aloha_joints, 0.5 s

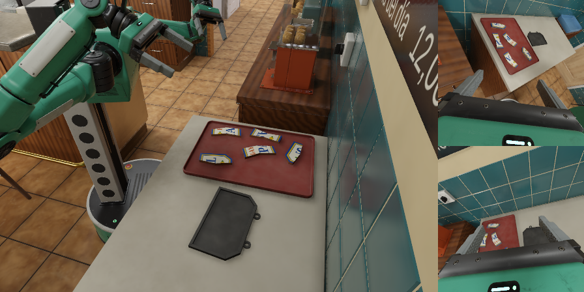R joints 83 111 -32 134 -94 80 51, 370 -509 441, 84 -25 -48, -34 -93 -11, 110. L joints 67 34 -37 125 -91 83 32, 474 38 309, 21 -75 -62, -82 -48 32, 110. Torso joints 580. Camera 424 -1145 702, 4 77 -64, 100 -7 -1
[1.176, 0.585, -0.638, 2.190, -1.592, 1.441, 0.559, 1.00, 1.451, 1.934, -0.559, 2.335, -1.633, 1.393, 0.888, 1.00, 0.580]

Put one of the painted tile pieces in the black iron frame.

[1.177, 0.584, -0.639, 2.187, -1.591, 1.442, 0.558, 1.00, 1.390, 1.886, -0.632, 2.381, -1.765, 1.333, 0.989, 1.00, 0.580]
